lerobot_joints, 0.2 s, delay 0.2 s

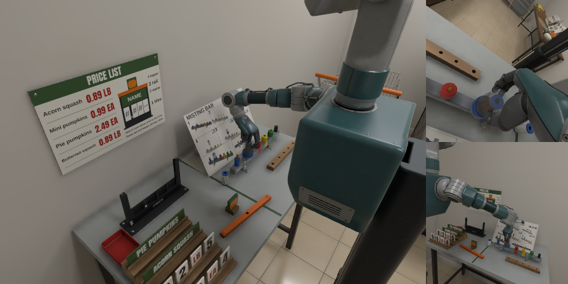R joints 55 48 -65 57 81 -112 -165, 469 -395 125, 0 0 -100, -99 14 0, 41, tips 16 18 124, 24 73 125, 5 73 125, -10 43 56, -22 42 51. Torso joints 886. Base. Camera -9 523 833, 49 -66 -57, -80 -60 0
{"j1.pos": 55.1, "j2.pos": 48.1, "j3.pos": -65.0, "j4.pos": 57.2, "j5.pos": 81.0, "j6.pos": -111.8, "j7.pos": -165.3, "grip.pos": 42, "thumb_x.pos": 16.0, "thumb_y.pos": 17.5, "thumb_z.pos": 124.3, "index_x.pos": 23.9, "index_y.pos": 73.3, "index_z.pos": 125.3, "middle_x.pos": 5.4, "middle_y.pos": 73.0, "middle_z.pos": 124.8, "ring_x.pos": -10.2, "ring_y.pos": 42.5, "ring_z.pos": 56.0, "little_x.pos": -22.0, "little_y.pos": 42.2, "little_z.pos": 50.9, "t1.pos": 886.1, "forward.pos": 0.0, "left.pos": 0.0, "turn_left.pos": 0.0}

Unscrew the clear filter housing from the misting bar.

{"j1.pos": 56.4, "j2.pos": 48.4, "j3.pos": -68.0, "j4.pos": 56.8, "j5.pos": 82.6, "j6.pos": -110.9, "j7.pos": -165.1, "grip.pos": 42, "thumb_x.pos": 15.9, "thumb_y.pos": 16.3, "thumb_z.pos": 124.3, "index_x.pos": 24.0, "index_y.pos": 74.3, "index_z.pos": 125.3, "middle_x.pos": 5.4, "middle_y.pos": 74.0, "middle_z.pos": 124.9, "ring_x.pos": -10.5, "ring_y.pos": 42.0, "ring_z.pos": 55.9, "little_x.pos": -21.4, "little_y.pos": 41.4, "little_z.pos": 51.5, "t1.pos": 886.3, "forward.pos": 0.0, "left.pos": -0.1, "turn_left.pos": 0.0}
